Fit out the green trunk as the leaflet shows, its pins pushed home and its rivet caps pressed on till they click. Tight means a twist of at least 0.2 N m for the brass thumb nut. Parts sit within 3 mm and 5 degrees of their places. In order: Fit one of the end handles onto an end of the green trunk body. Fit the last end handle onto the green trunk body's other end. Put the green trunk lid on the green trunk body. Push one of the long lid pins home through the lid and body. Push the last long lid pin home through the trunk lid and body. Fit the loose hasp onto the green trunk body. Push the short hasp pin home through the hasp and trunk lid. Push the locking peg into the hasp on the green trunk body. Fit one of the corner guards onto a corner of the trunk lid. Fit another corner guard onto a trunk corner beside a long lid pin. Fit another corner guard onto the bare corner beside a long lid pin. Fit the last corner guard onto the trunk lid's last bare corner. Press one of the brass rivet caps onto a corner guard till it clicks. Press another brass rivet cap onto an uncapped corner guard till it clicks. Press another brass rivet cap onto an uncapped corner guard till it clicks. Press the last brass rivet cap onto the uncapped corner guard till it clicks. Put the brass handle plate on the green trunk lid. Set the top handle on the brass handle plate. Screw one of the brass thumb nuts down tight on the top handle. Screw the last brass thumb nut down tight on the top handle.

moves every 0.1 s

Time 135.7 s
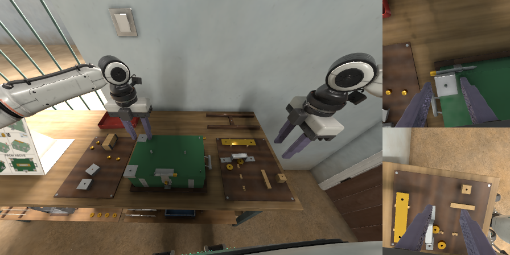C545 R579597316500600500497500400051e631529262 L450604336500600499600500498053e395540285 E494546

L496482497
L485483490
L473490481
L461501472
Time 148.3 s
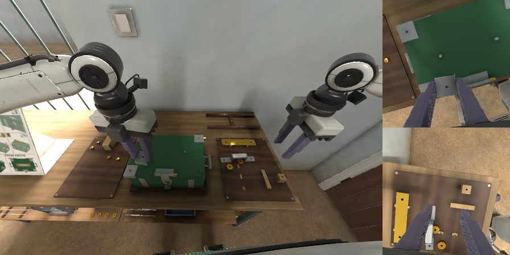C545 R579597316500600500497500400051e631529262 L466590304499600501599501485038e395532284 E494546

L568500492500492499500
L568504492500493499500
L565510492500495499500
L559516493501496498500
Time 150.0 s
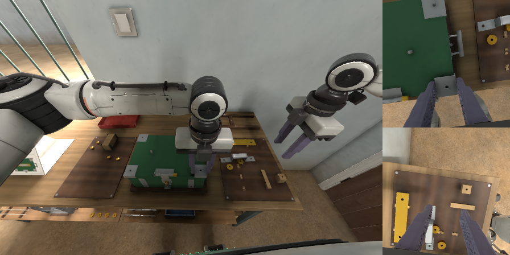C545 R579597316500600500497500400051e631529262 L507602300500600499600500498038e432536298 E494546

L500506501
L500505500
hold
hold
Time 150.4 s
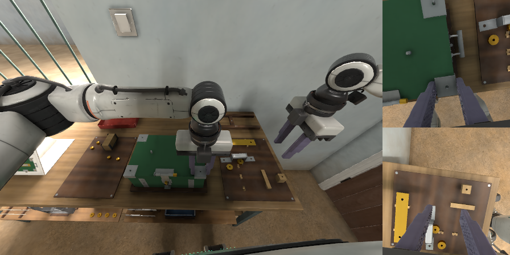C545 R579597316500600500497500400051e631529262 L507604300500600499600500498038e432537298 E494546

L500500500
hold
L500500500500500500515
hold
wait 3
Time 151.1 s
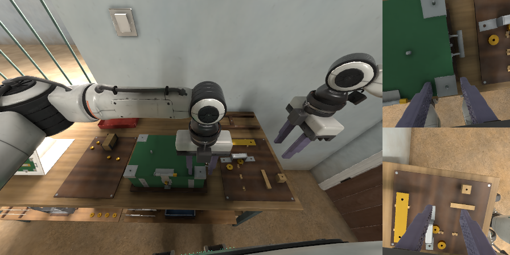C545 R579597316500600500497500400051e631529262 L507604300500600499600500498053e432537298 E494546

hold
L499498500
L498490501
L494481502500500500476
L482478506e484486497
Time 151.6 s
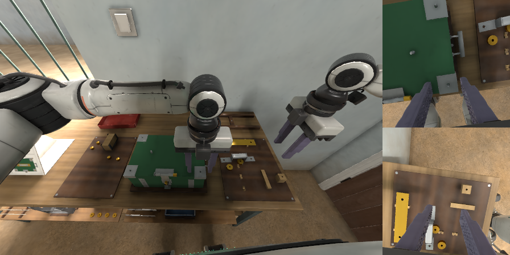C545 R579597316500600500497500400051e631529262 L506600300500600499600500498053e430535298 E494546

L467481511e471488494
L453487516e456493489
L443493518
L440497520500499501500
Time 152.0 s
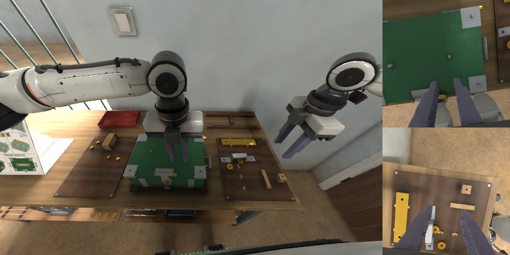C545 R579597316500600500497500400051e631529262 L487593307501600500600499498029e413532293 E494546

L440501520
L440505520500499501500
L439506520
L439508519500499500500
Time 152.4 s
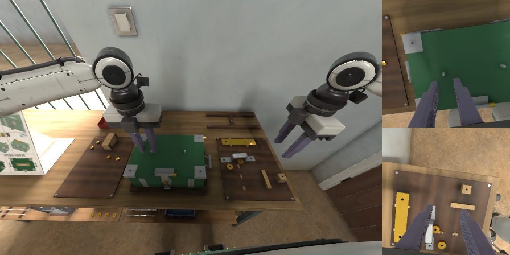C545 R579596316500600500497500400051e631529262 L460594315500600500600500499029e393535283 E494546

L440509520e469502473
L441510520500499501500
L441510520
L440513519500499501500
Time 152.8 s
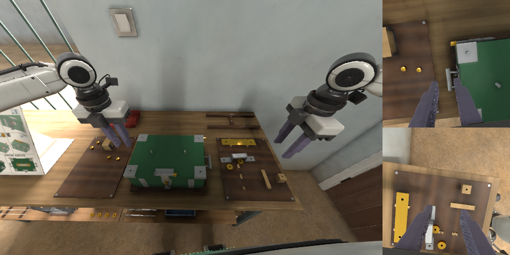C545 R579597316500600500497500400051e631529262 L434599324501600499600499501029e381537271 E494546

L440514520501498501500
L442515520
L442516520
L442518519e496502495
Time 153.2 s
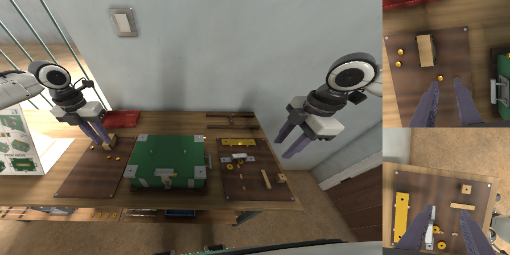C545 R579597316500600500497500400051e631529262 L408605333501600499600499502029e376540265 E494546

L443521519
L447524519501499501500
L454527516
L468525512
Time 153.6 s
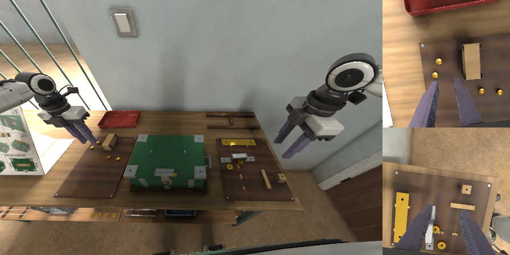C545 R579597316500600500497500400051e631529262 L385616340501600499600499503029e377544266 E494546

L483521507
L494512504
hold
hold
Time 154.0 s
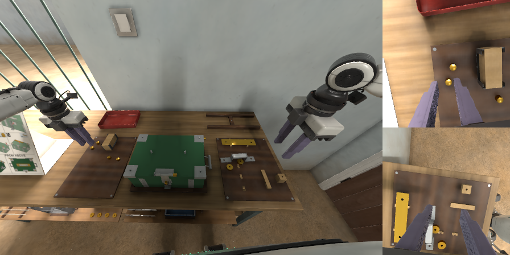C545 R579597316500600500497500400051e631529262 L380622342500600500600500503029e378546267 E494546

hold
L502507500
L504515500
L504518500
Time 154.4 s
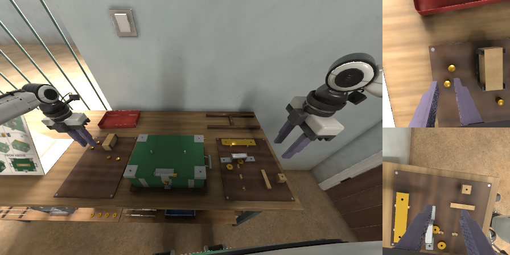C545 R579597316500600500497500400051e631529262 L381625342500600500600500503029e378547267 E494546

L501516500500500500472
L500509500
hold
hold
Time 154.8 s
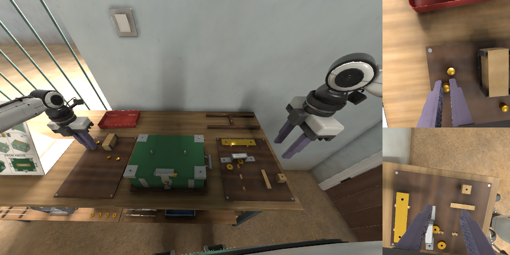C545 R579597316500600500497500400051e631529262 L381629342500600500600500503013e379549268 E494546

L500498500
L501488500
L503476500
L514464499e496482496
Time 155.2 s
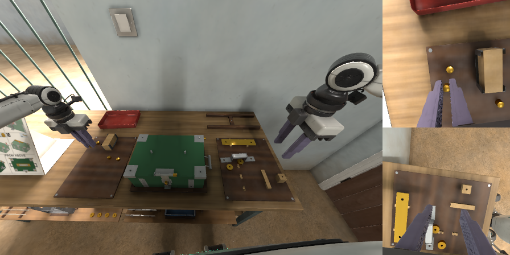C545 R579597316500600500497500400051e631529262 L382624342500600500600500503013e378547267 E494546

L528456499
L542458498
L554465498
L561473498500500499500
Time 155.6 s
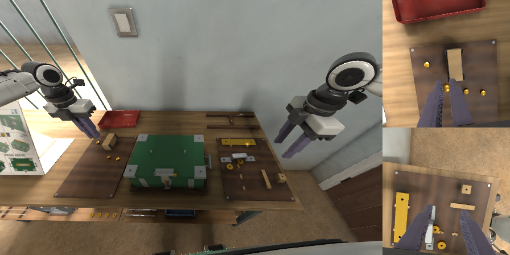C545 R579597316500600500497500400051e631529262 L399606341499600501600501503013e379540269 E494546

L564478497
L565483497e518491520
L565487497e523490524
L566489498
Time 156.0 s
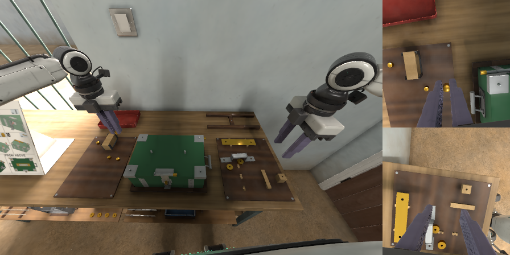C545 R579597316500600500497500400051e631529262 L427598340500600501600500503013e386536277 E494546

L567491497
L567493497
L567495497
L567497498e544495525
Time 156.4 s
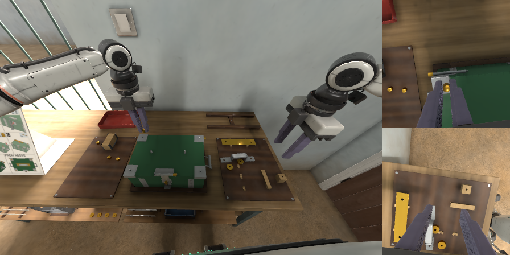C545 R579597316500600500497500400051e631529262 L457595338500600500600500503013e401535288 E494546

L567498498e545494521
L567499498e548496518
L567501497e551500515
L565502498e555499512
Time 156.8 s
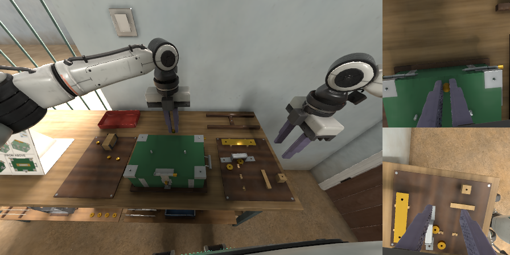C545 R579597316500600500497500400051e631529262 L486595337500600500600500503013e423534297 E494546

L560503498
L547505498
L531506499
L515504500
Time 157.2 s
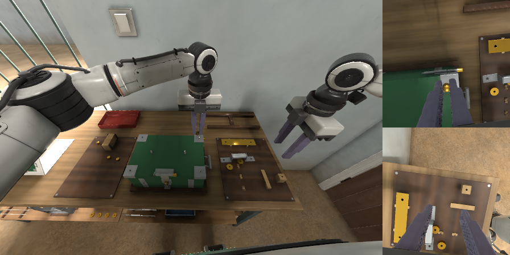C545 R579597316500600500497500400051e631529262 L507597336500600500600500503013e442534298 E494546

hold
hold
hold
hold
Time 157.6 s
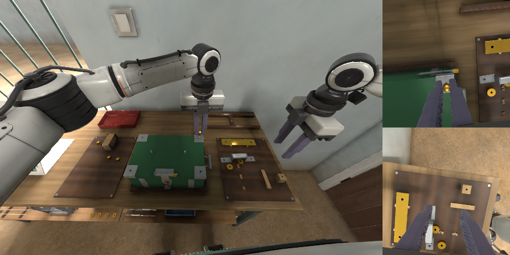C545 R579597316500600500497500400051e631529262 L508597336500600501600500503013e443535298 E494546

hold
L500502499
L499504499499500500500
L499505499
L500505499
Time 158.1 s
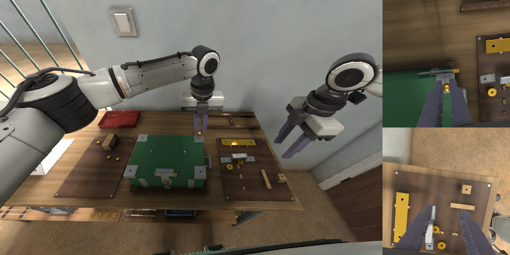C545 R579597316500600500497500400051e631529262 L508598336500600500600500503013e443536298 E494546

L500505499500500501500
L500505499
L500505500
L500505500
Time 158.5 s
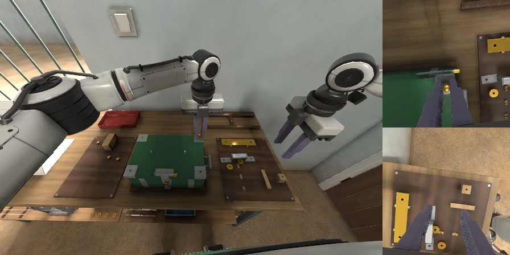C545 R579597316500600500497500400051e631529262 L508601336500600500600500503013e443537298 E494546

L500505500
L500505500
L500505500
L500506500
